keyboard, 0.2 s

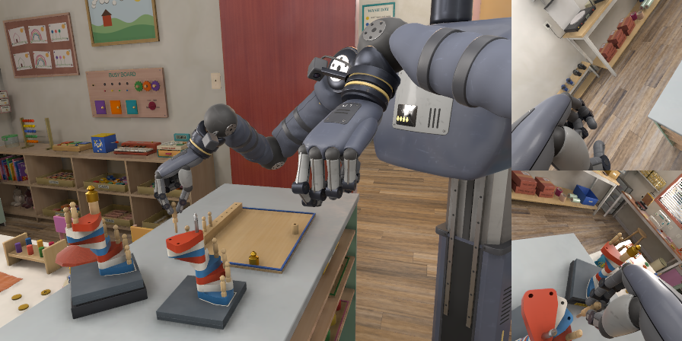R -200 310 859, -7 100 0, -99 -7 -7, 2, tips 15 37 124, 24 54 125, 6 54 125, -10 43 56, -22 42 51. L 83 187 495, 0 100 0, 74 0 67, 9, tips 18 -30 106, 18 -64 107, 7 -44 74, -10 -40 66, -22 -39 59. Base. Camera 541, -1 26 96, 100 5 0

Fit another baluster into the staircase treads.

R> f6 s3 x2
